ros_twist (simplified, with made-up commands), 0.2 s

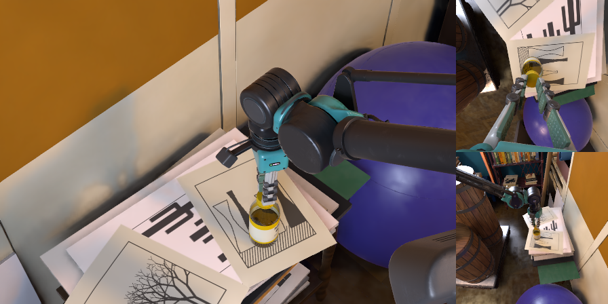R 94 678 785, 0 0 -100, 40 92 0, 20. Camera -405 69 1937, 34 50 -80, 81 -58 -2

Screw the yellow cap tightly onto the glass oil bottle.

twist: {linear: {x: 0.001, y: -0.001, z: -0.004}, angular: {x: 0.01, y: 0.00, z: -1.38}}
gripper: {position: 0.019}
